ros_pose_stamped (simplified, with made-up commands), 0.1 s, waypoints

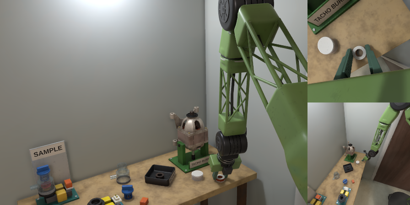R 777 -255 792, 46 -17 -87, -34 -94 0, 35. Camera -121 475 1513, 84 -43 -32, -47 -88 -7
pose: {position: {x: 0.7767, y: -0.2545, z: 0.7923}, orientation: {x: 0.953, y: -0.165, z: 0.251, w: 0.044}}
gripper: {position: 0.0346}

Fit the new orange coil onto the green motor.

pose: {position: {x: 0.7877, y: -0.2493, z: 0.8715}, orientation: {x: 0.954, y: -0.162, z: 0.251, w: 0.042}}
gripper: {position: 0.0292}
